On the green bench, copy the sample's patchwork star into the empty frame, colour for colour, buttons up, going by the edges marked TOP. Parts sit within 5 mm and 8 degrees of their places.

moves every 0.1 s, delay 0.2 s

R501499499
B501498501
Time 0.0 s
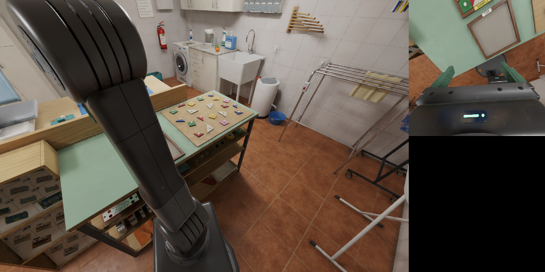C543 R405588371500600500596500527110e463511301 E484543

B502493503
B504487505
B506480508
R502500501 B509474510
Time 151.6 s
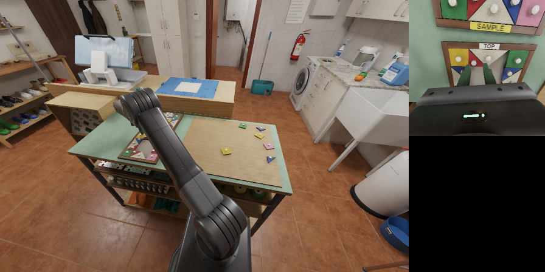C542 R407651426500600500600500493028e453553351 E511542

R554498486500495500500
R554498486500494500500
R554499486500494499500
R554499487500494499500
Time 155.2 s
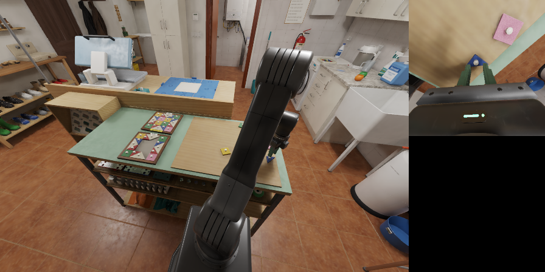C542 R592653382500600500583500555028e544529338 E511542

R498503500
R498507499
R498511499
R498513500
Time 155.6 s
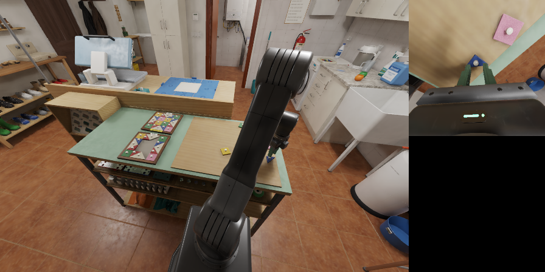C542 R592655382500600500583500555028e544529339 E511542

R498512499
R498509499
R499504499
hold
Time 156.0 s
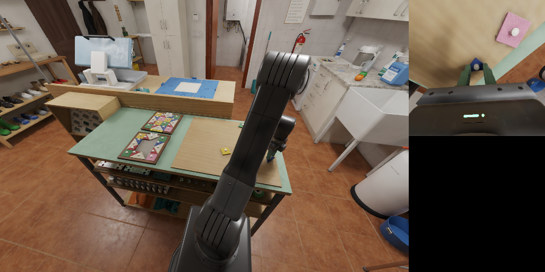C542 R592660382500600500583500555028e546532342 E511542

hold
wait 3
R497499499
hold
hold
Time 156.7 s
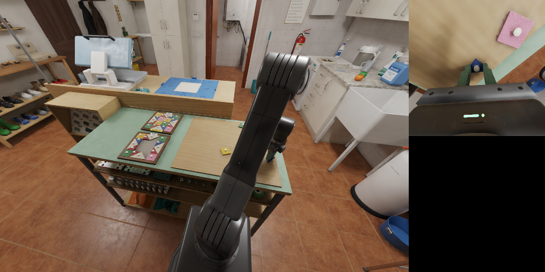C542 R592661382500600500583500555028e546532342 E511542

hold
R499499500500500500472
hold
hold
hold
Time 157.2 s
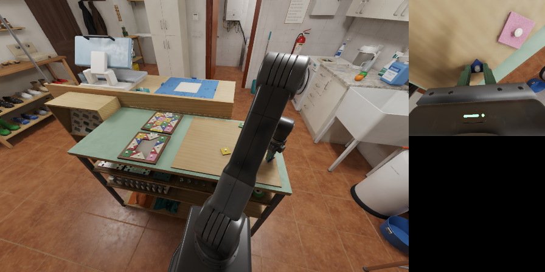C542 R591661382500600500583500555028e546532342 E511542

hold
hold
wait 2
R498488499
R494476499500501500500
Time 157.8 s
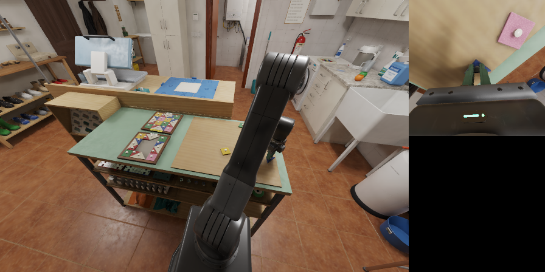C542 R591661382500600500583500555012e546532342 E511542

R479471500500503500500
R463474501500506500500
R452483502500509500500
R448493502500512500500
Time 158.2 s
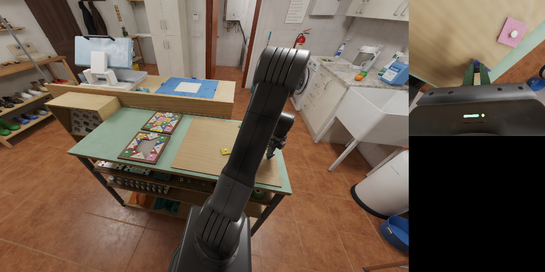C542 R585651382500600500585500553012e537525336 E511542

R446498502500514500500
R445499502500515501500
R446499502501515501500
R446500502501515501500
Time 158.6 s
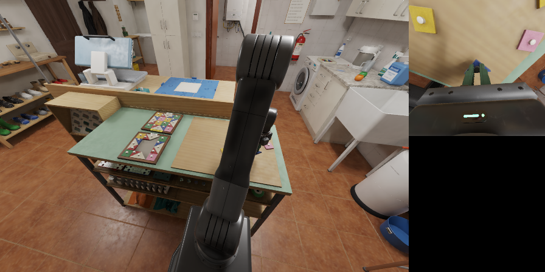C542 R562648383501600500594500535012e525520333 E511542

R446500502500515501500
R446499502500515501500
R446499502500515500500
R446499502500515500500
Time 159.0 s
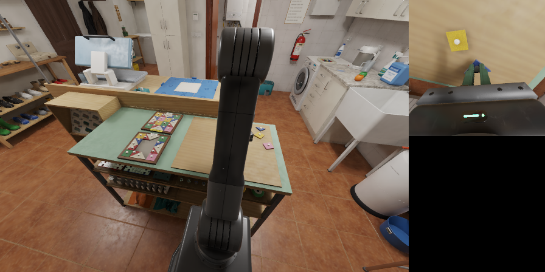C542 R539648385500600500599500513012e514518330 E511542

R446500502500515501500
R446500502500515501500
R446499503500515501500
R446499503501515501500
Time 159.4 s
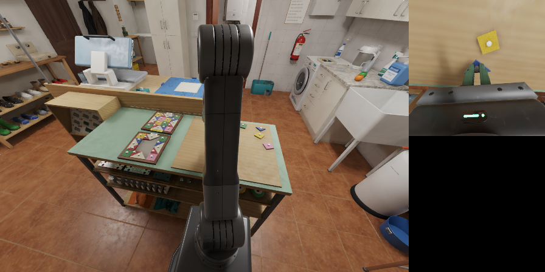C542 R518648386501600500600499493012e506517329 E511542

R446500503501515501500
R446500503500515501500
R446500503500515501500
R446499502500515501500
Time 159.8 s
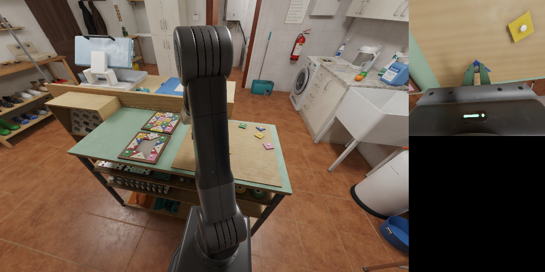C542 R494648387501600500595499470012e496518328 E511542

R446499502500515501500
R446500503500515501500
R447500503500515501500
R447499503500515501500
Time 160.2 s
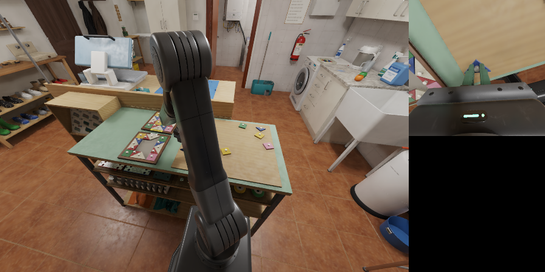C542 R468648388501600500584500446012e482521329 E511542

R447499502500515501500
R447500502500515501500
R447499502500514500500
R447500503500513500500
